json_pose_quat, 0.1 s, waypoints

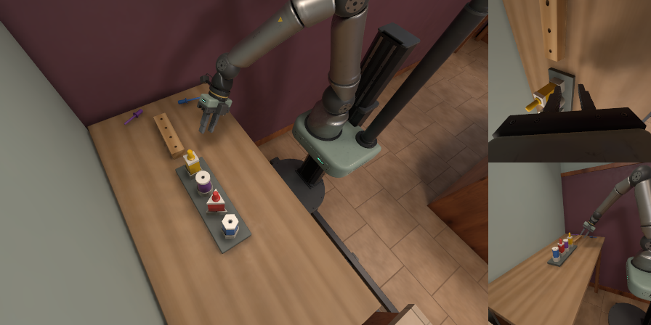R 518 -150 117, 51 21 -83, -83 -12 -54, 33. Base. Camera 731 346 788, -32 -40 -86, -84 54 6
{"arm": {"position": [0.518, -0.150, 0.117], "rotation": [0.257, -0.736, 0.612, -0.136], "gripper": 0.033}, "base": [0.000, 0.000, 0.000]}

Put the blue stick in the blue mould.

{"arm": {"position": [0.509, -0.177, 0.110], "rotation": [0.218, -0.774, 0.568, -0.173]}}
